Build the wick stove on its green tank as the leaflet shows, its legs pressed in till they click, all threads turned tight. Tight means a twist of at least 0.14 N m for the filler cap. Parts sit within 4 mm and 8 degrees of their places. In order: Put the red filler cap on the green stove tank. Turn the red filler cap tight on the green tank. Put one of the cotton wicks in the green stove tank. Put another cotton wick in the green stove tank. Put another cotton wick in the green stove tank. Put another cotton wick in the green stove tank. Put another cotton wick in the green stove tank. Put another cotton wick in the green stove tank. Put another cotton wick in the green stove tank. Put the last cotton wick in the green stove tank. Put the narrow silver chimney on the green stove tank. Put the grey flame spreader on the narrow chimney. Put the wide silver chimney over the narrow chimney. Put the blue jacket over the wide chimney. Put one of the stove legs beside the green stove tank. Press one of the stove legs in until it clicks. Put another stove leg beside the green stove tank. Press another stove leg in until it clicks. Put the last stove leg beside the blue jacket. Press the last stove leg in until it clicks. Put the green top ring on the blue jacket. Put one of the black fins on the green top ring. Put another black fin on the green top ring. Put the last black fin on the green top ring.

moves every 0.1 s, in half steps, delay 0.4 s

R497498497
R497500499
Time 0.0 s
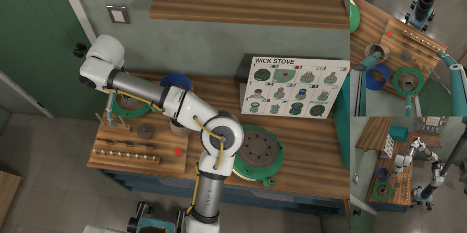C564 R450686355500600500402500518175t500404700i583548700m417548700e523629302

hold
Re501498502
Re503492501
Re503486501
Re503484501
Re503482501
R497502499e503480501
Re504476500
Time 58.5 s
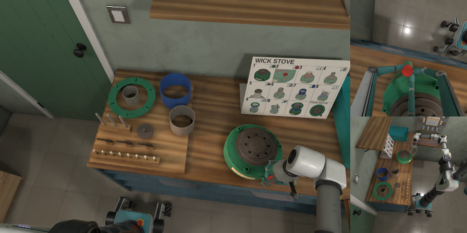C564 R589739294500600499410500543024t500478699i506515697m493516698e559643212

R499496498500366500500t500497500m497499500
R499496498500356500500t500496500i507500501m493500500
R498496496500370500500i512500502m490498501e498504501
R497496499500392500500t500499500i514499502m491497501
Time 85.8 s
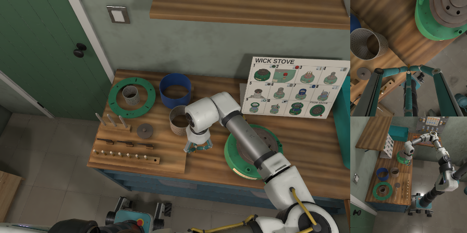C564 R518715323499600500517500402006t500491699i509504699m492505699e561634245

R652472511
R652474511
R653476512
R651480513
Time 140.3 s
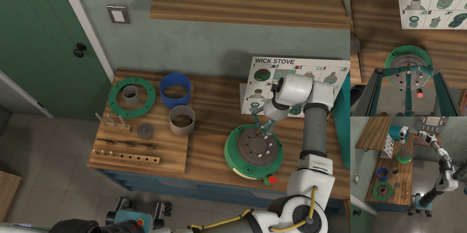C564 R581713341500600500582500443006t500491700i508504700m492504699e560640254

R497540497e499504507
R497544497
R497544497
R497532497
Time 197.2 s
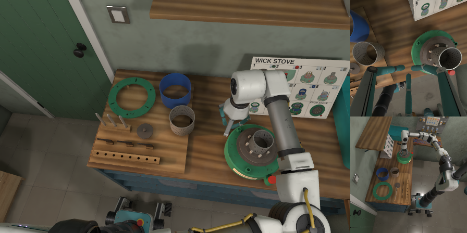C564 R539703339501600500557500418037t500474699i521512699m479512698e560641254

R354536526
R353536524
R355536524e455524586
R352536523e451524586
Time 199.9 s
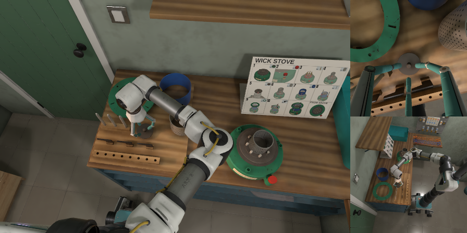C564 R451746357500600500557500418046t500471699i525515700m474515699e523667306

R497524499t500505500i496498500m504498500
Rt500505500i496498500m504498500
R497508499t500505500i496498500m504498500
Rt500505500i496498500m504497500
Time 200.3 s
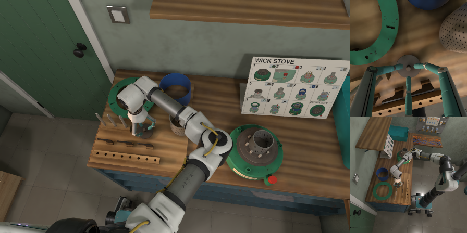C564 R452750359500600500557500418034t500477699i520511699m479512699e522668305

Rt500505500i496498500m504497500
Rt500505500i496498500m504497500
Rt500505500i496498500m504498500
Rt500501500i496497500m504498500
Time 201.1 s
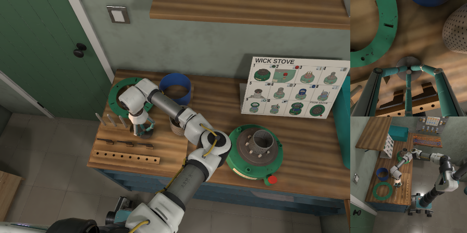C564 R452753359500600500557500418013t500489700i512507700m488507700e522669305

hold
R499494498
R499472498
R503444497
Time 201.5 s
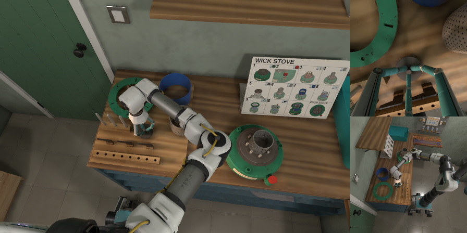C564 R452753359500600500557500418011t500490699i511507699m489507699e522669305

R514410496
R531390491
R554384484
R581386479
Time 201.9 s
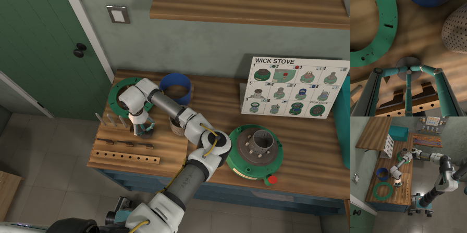C564 R452750359500600500557500418011t500490699i511507699m489506699e523668305

R603398476
R621412472
R631426470
R638438466
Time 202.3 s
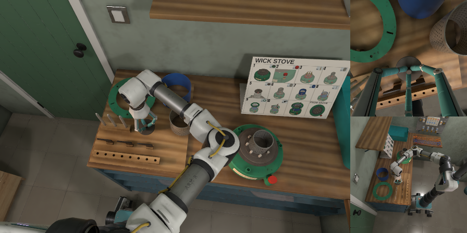C564 R459734357500600500557500418011t500490699i511506699m489506699e529661302

R641444467
R643450466
R645452467
R645456467e559464397
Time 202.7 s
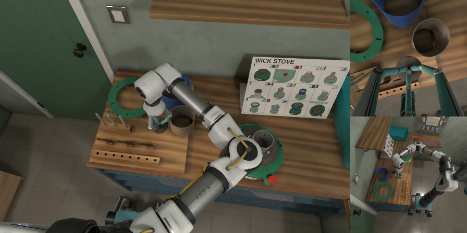C564 R478722353500600500557500418011t500490699i511506699m489506699e542654291

R646456465
R647458467
R647458467
R647456467
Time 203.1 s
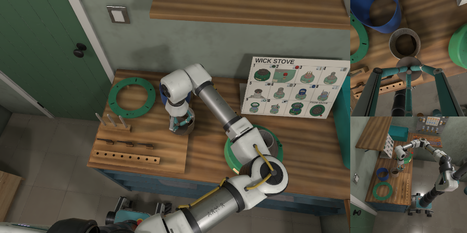C564 R500715348500600500557500418011t500490699i511506699m489506699e552649275

R645456467
R645456466
R645456466
R646458465
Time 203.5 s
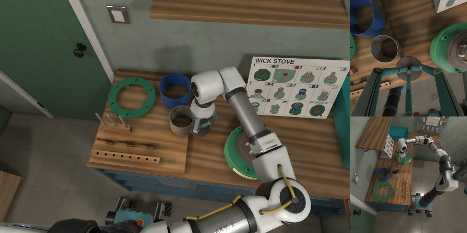C564 R523709343500600500557500418011t500490699i511506699m489506699e558644261

R646462465
R647466467
R645474466
R637484467
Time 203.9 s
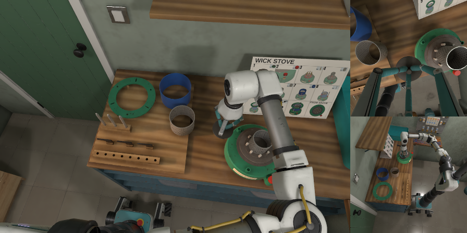C564 R545703338499600500557500418011t500490699i511506699m489506699e561641250

R614496471
R590504477
R557512485
R529518491
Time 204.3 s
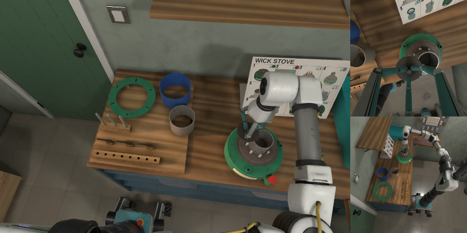C564 R568699333499600500557500418011t500490699i511506699m489506699e561639244

R509516496
R499512498
R497506499
hold
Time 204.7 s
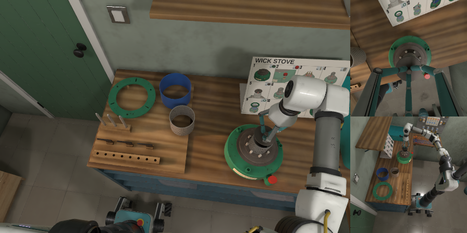C564 R580701330499600500557500418011t500490699i511506699m489506699e562639243

hold
hold
R497496497
hold
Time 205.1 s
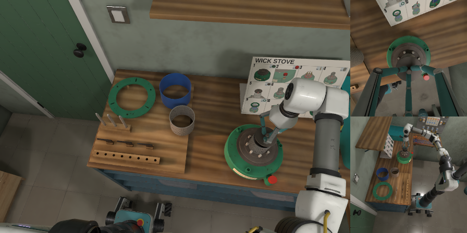C564 R580703330500600500557500418011t500490699i511506699m489506699e562640242

Rt500509497i485493494
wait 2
R494504496
R493510494
R492516493
R495518494
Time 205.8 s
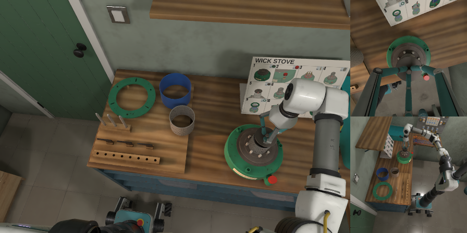C564 R580703330500600500557500418011t500490699i511507699m489506699e562640242

R496520495
R497520497
hold
hold
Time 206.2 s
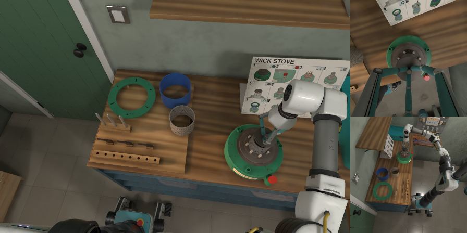C564 R580705329500600500557500418011t500490699i510507699m489506699e562640241

hold
hold
hold
Rt500507498i489494496m511494496
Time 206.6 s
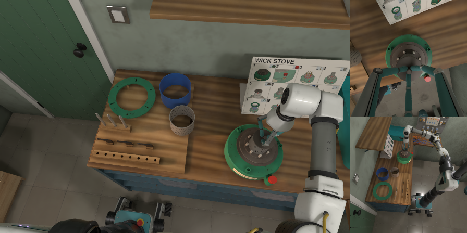C564 R580708329500600500557500418011t500490699i510507699m489506699e562640241

Rt500502500i496498499m504498499
Rt500499500i501500500m499500500
R497500499t500499500i501501500m499501500
Rt500498500i501501500m498501500
Rt500498500i502501500m498501500
Rt500493500i505503500m495503500
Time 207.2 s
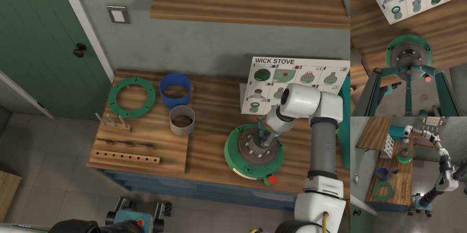C564 R579708329500600500557500418013t500489699i511507699m488507699e562640241

Rt500485500i512507500m489507500
Rt500477500i519511500m482511500
Rt500473500i524513500m477514500
Rt500472499i526514499m474515499
Rt500481499i526514498m474515498
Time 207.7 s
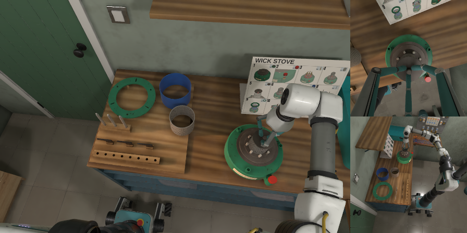C564 R579708329500600500557500418026t500481699i516510699m483510699e562640241

Rt500490500i518510499m481511499
Rt500493501i508505501m492505501
Rt500490501i504503502m495502502
Rt500486501i506504502m494503502
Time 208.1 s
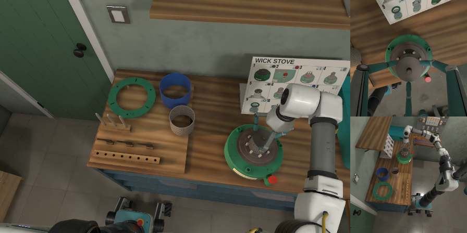C564 R580708329500600500557500418095t500447698i547527698m453527698e562641241

Rt500484501i511506501m489506501
Rt500483500i513508500m487508500
Rt500485500i512507500m488507500
Rm493504500
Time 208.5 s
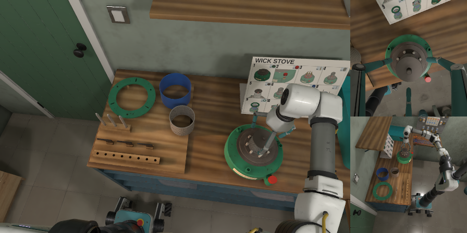C564 R579708329500600500557500418117t500438699i557533699m442533699e562640241

hold
hold
R497492497
R497476497
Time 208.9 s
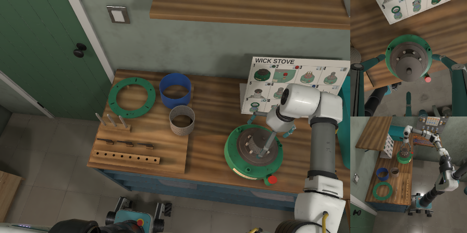C564 R580708329500600500557500418157t500415700i573542700m426543700e562640241

R495456498
R486444504
R469442509500498500500
R444450523e498492525
R416460533e497494532
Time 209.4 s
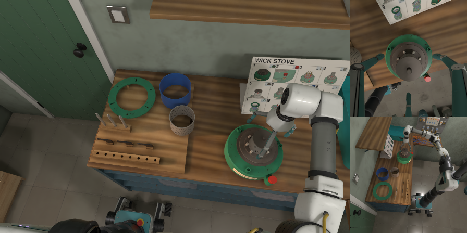C564 R580706329500600500557500418158t500414700i574543700m426543700e562640241

R391474545500496500500e494500545
R372486551e492506554
R363500555500496500500e490508560
R359510557500496500500
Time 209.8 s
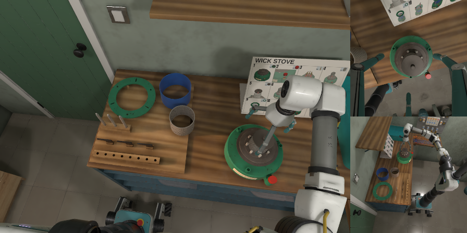C564 R573698332500600500558500419158t500414700i574543700m426543700e561639244

R359524557500496500500
R360538554
R368556553500496500500
R374570550
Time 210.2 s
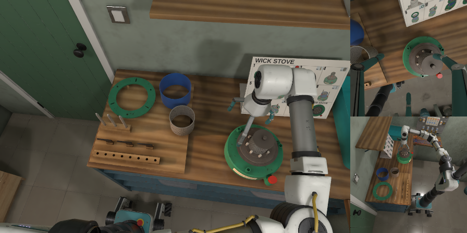C564 R554698341500600500560500420158t500414700i574543700m426543700e560640253

R380580550501496502500
R381584547501496502500
R382584549501496502500
R380580550500496500500
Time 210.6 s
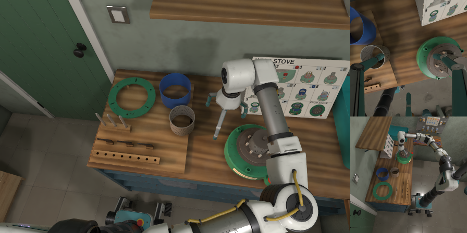C564 R535705350501600500561499421158t500414700i574543700m426543700e557643264

R380572550500496500500
R385562547
R402548540
R424536530503498501500
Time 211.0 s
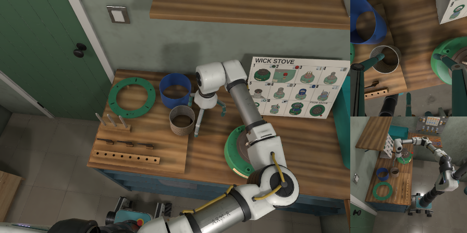C564 R517718358500600500563500422158t500414700i574543700m426543700e552649276

R449522519503498501500e479510527
R471512509
hold
hold
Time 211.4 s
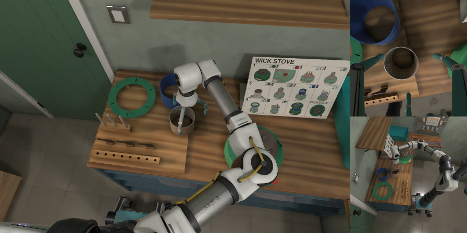C564 R502727365500600499564499423158t500414700i574543700m426543700e544654287

hold
hold
hold
R499510503t500504500i496498500m504498500
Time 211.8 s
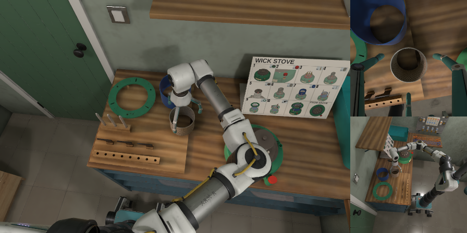C564 R498729366500600500564500423158t500414700i574543700m426543700e543654289

R501524506
R501538506t500504500
R500542504t500504500i497498500m503498500
R499540503i497498500m503498500
R499536498t500504500i497498500m503498500
R499532498t500504500i497498500m503498500
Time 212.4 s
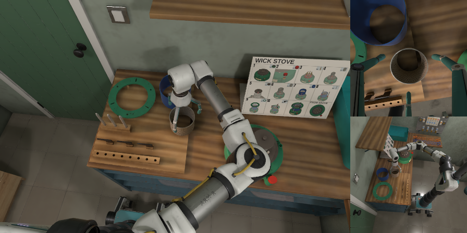C564 R499732367500600500564500423150t500419700i570541700m430541700e542656289

R499526498i496498500m504498500
R497516499t500504500i496498500
Rt500504500i496498500m504498500
R497502497i496498500m504498500
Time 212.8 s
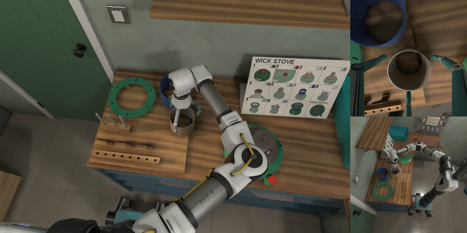C564 R499738367500600500564500423141t500424700i566538700m433538700e542658289

Rt500504500i496498500m504498500
Rt500504500i496498500m504498500
Rt500504500i496497500m504498500
Rt500504500i496497500m504498500
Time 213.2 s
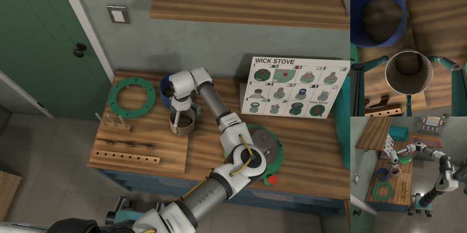C564 R499740367500600500564500423130t500428700i561536700m438536700e541659289

Rt500504500i496497500m504498500
Rt500504500i501500500m504497500
Rt500500499i499499500m501499500
Rt500504500i492496500m506496500
Rt500509500i485492500m512493500
Rt500512500i483491500m516491500
Ri485491500
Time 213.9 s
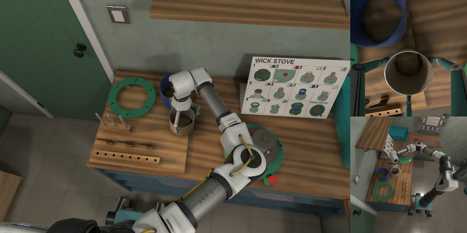C564 R499741367500600500564500423118t500434699i557532699m443533699e541659289

R497492499
R499472498
R501444497
R514408492
R528382483
R549372473
R567374463
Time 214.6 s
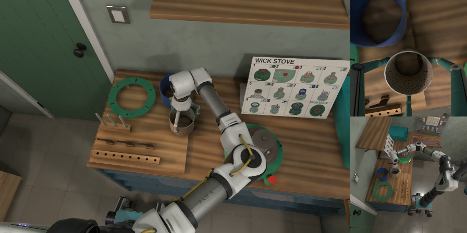C564 R499739367500600500564500423116t500436699i556532699m444533699e542658289

R588382456
R599390451
R610400446
R613408445
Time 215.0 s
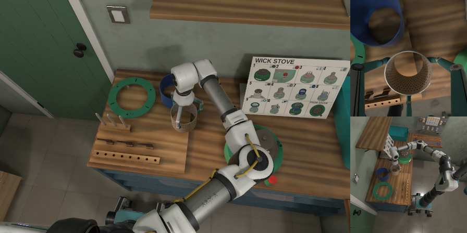C564 R504723365500600501564501423116t500436699i556532699m444533699e546651285

R617414443
R619418442
R621420441
R622422441
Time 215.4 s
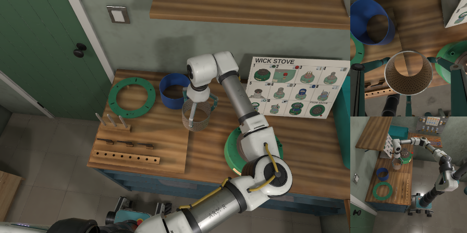C564 R519707358500600501564501423116t500436699i556532699m444533699e553645274

R623424442
R625426442
R627434441
R630444439
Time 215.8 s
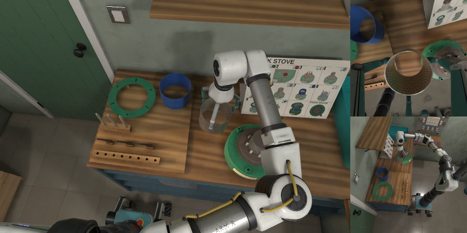C564 R537695349499600501564501423116t500436699i556532699m444533699e558640263

R628464438499500498500
R624482440
R604496449
R582506459
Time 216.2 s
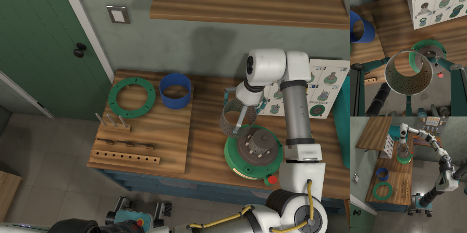C564 R557685341499600501564501423116t500436699i556532699m444533699e560637254

R549514473
R524518485
R506516493
R498512496
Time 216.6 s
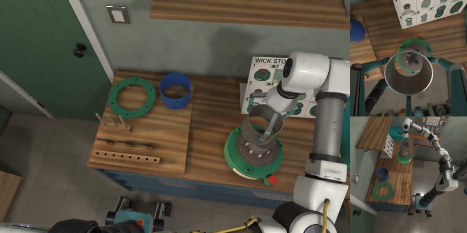C564 R575682332499600500564501423116t500436699i556532699m444533699e561636247

R497506497
hold
hold
hold
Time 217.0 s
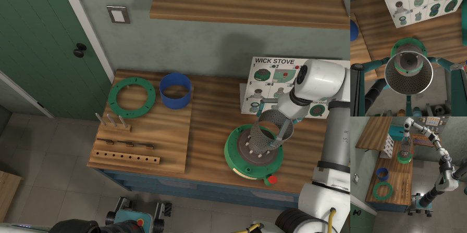C564 R580685330500600500564500423116t500436699i556532699m444533699e561637245

hold
R496514495
R496532495
R496558495
R498574495
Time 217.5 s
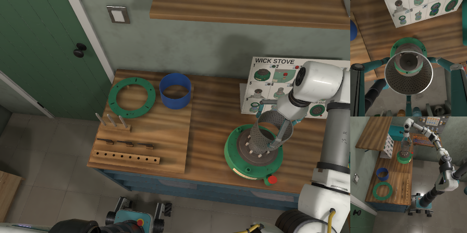C564 R580686330500600500564500423116t500436699i556532699m444533699e561637245

R498586496
R497588497
R497582497
R497570497
